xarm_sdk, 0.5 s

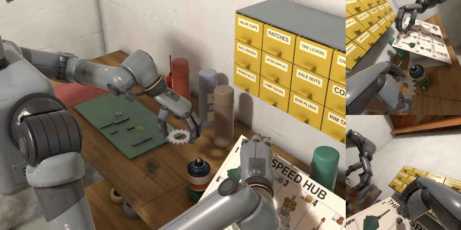R 472 -359 1130, 62 55 -56, 40 39 83, 12, tips 17 32 124, 25 61 124, 6 61 124, -14 61 121. L 449 -107 1064, 0 0 -100, -59 81 0, 61, tips 17 -11 124, 27 -89 125, 6 -90 125, -14 -43 56. Base. Camera -139 -918 1780, 48 68 -54, 80 -60 -5
right.set_servo_cartesian([472.5, -358.9, 1130.4, 124.0, 1.1, 132.6])
right.set_gripper_position(111)
right.move_thumb(16.7, 32.3, 123.6)
right.move_index(24.8, 61.2, 124.5)
right.move_middle(5.6, 61.4, 124.3)
right.move_ring(-13.9, 61.4, 121.3)
left.set_servo_cartesian([448.6, -107.3, 1064.0, 179.9, -0.1, -143.9])
left.set_gripper_position(544)
left.move_thumb(16.8, -11.5, 123.7)
left.move_index(27.4, -88.6, 124.6)
left.move_middle(5.6, -90.3, 124.9)
left.move_ring(-13.6, -43.3, 56.1)
base.move(0.0, 0.0, 0.0)

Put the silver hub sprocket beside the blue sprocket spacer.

right.set_servo_cartesian([472.3, -358.7, 1130.9, 124.0, 1.1, 132.6])
right.move_thumb(17.1, 31.9, 123.3)
right.move_index(24.7, 61.4, 124.5)
right.move_middle(5.6, 60.7, 124.6)
right.move_ring(-13.9, 61.3, 121.3)
left.set_servo_cartesian([443.8, -181.5, 1069.1, 180.5, 0.1, -133.7])
left.set_gripper_position(416)
left.move_thumb(18.0, -20.7, 123.3)
left.move_index(26.5, -81.8, 124.8)
left.move_middle(5.6, -88.6, 124.8)
left.move_ring(-13.4, -43.4, 56.1)
